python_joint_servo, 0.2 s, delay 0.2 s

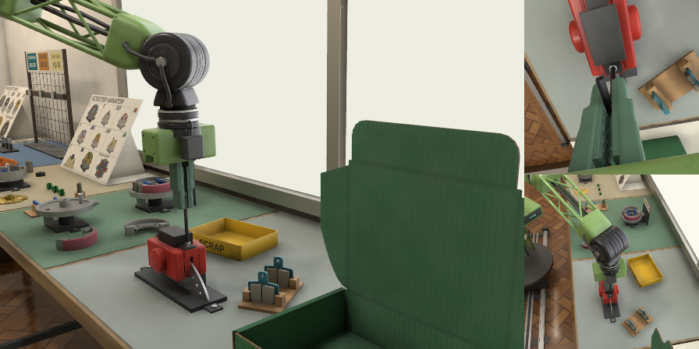R joints 5 46 67 1 67 36, 1026 -89 148, 0 1 -100, 66 75 1, 4. Torso joints 538. Base. Camera 1286 -922 395, -15 97 -21, 99 15 -2
arm.servo_j([0.094, 0.802, 1.167, 0.009, 1.173, 0.620])
arm.gripper.move(0.004)
torso.move(0.538)
base.move(0.000, 0.000, 0.000)

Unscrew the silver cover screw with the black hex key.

arm.servo_j([0.096, 0.805, 1.163, 0.004, 1.184, -0.032])
arm.gripper.move(0.000)
